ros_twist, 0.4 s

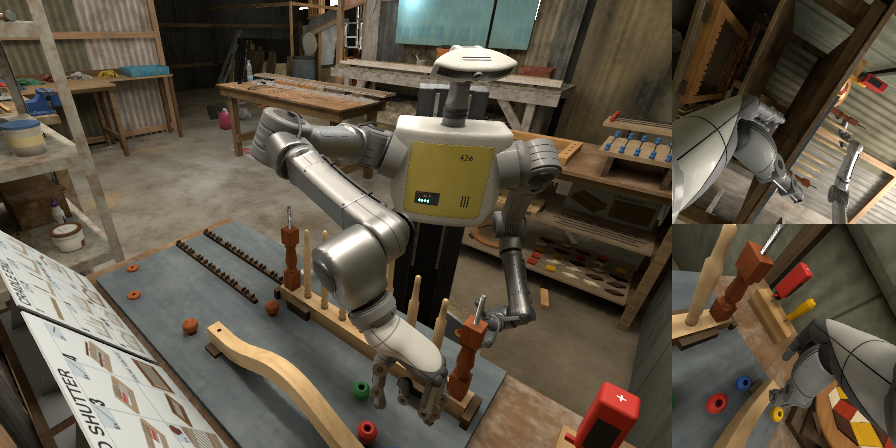R 769 -79 916, 22 -4 -98, 17 99 0, 33, tips 13 16 134, 16 84 135, 6 47 80, -11 44 71. L 260 138 634, 32 -56 77, -84 22 50, 104, tips 9 10 133, 25 -112 135, 6 -113 135, -11 -113 131. Base. Camera 1106 -121 1395, -86 -17 -49, -20 98 2

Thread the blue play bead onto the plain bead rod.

right_twist: {linear: {x: 0.005, y: -0.002, z: -0.174}, angular: {x: 0.00, y: 0.00, z: 0.00}}
right_gripper: {position: 0.030}
right_thumb: {thumb_x: 0.006, thumb_y: 0.018, thumb_z: -0.001}
right_index: {index_x: 0.000, index_y: -0.003, index_z: 0.000}
right_middle: {middle_x: 0.000, middle_y: 0.001, middle_z: 0.001}
right_ring: {ring_x: 0.000, ring_y: 0.000, ring_z: 0.002}
left_twist: {linear: {x: 0.000, y: 0.000, z: 0.000}, angular: {x: 0.00, y: 0.00, z: 0.00}}
left_gripper: {position: 0.104}
left_thumb: {thumb_x: 0.000, thumb_y: 0.000, thumb_z: 0.000}
left_index: {index_x: 0.000, index_y: 0.000, index_z: 0.000}
left_middle: {middle_x: 0.000, middle_y: 0.000, middle_z: 0.000}
left_ring: {ring_x: 0.000, ring_y: 0.000, ring_z: 0.000}
cmd_vel: {linear: {x: 0.000, y: 0.000}, angular: {z: 0.000}}
